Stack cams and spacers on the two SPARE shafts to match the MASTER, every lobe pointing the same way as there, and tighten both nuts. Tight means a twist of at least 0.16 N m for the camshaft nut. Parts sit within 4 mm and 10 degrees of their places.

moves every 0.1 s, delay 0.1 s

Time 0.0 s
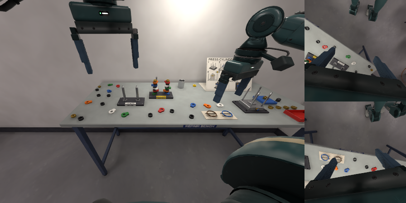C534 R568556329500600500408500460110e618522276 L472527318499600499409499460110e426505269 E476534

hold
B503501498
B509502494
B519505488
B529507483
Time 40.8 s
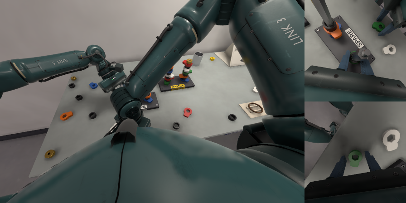C554 R481610283500600500409500541054e534510314 L469600318545582464438500422029e394544283 E489553

R500500500500500500460
R500500500500500500460
R500500500500500500490
R500500500500500500490
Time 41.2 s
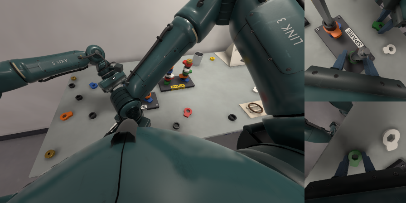C554 R481610283500600500409500541037e534510314 L468600318545582464438500422046e394544283 E489553

R500497500500501500490 L499498501500499500500
R500483500500503500500 L491488508500492500500
R500466500500507500500e513478493 L481478518500484500521
R500451503500510500500 L472477531500476500500
R502444509500513500500 L466484541500471500500
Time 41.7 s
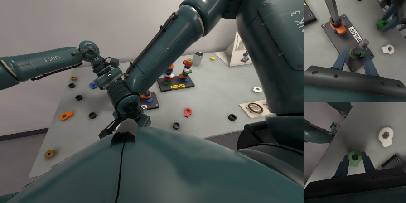C554 R481603283500600500411500546037e537505312 L464596322549582470447500415049e391542280 E489553

R506448523500515500500 L463495547500468500500
R509456538499516500500 L463503550500468500500
R511467550499516500500 L463508552500468500500e499500499
R513476557500516499500e527499499 L464510552501468500500
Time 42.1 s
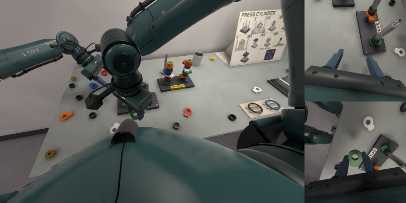C554 R483581293499600500423499564037e552497309 L449593342557582494491499400067e386541277 E489553

R513481558500516499500e520500499 L464510551501468500500
R512484555500515500500 L463511550500468500500
R510494545501513500500 L464511551500468501500
R508502532501510500500 L466511548501469501500
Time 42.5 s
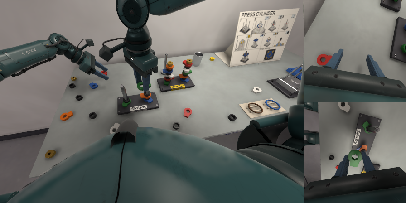C554 R489572317500600499440501580037e562498309 L433597364554582521538499407067e389542279 E489553

R504504516 L473512538501474500500
R501502505500502500500 L480513527500480500500
L490508515500489501500
hold
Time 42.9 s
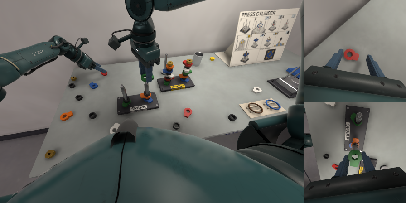C554 R491573326500600500448500585037e563500310 L421601381542582540570499429067e396545284 E489553

hold
hold
R500510500500499500500
R500520501500498500500
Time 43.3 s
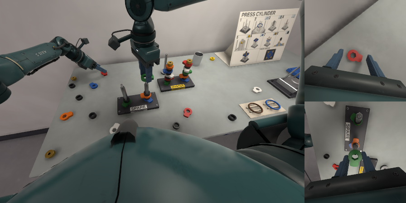C554 R491573326500600500448500586037e563500310 L420602382540582541572500431067e397545285 E489553

R500522501
R500518500 L501502501
R500519500e497504503 L503506501500501500500
R500523501 L505511501500503500500
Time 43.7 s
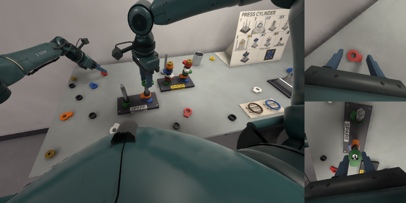C554 R491581326500600500447500585037e562504313 L420602382539582541572500431067e397545285 E489553

R500523501 L504514501
R500522501501500500500 L502514501
R500516501 L501510501
R499510501 L500506501
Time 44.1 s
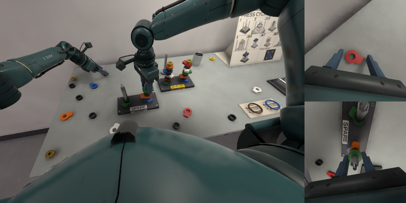C554 R491591326500600500447500585037e560507315 L422608383541582540570500429067e400548287 E489553

R500505501
L500501500500501500500
hold
L500501500500500500500
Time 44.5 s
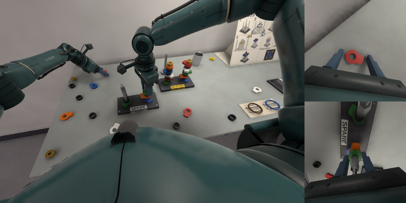C554 R491593326500600500447500585037e560508315 L422609383541582540570500429066e400549287 E489553

hold
hold
R500500501500500500514 L500501500500500500460
R500500501500500500512 L500501500500500500460
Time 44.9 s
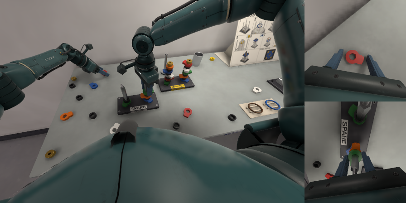C554 R491593326500600500447500585037e560508315 L422609383541582540570500429066e400549287 E489553

L499501500500500500460
L499501501500500500460
L500501501500500500490
L500501500500500501490
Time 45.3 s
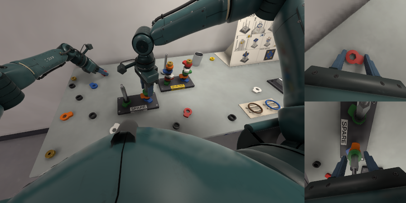C554 R491593326500600500447500585049e560509315 L422609383541582540570500428049e400549287 E489553

R499497500 L501499499500499501490
R499482499498496502500 L506488496500494500500
R499465499497492505500 L512475492500489500500
R500453498496489507500e520490492 L520468485501485500500
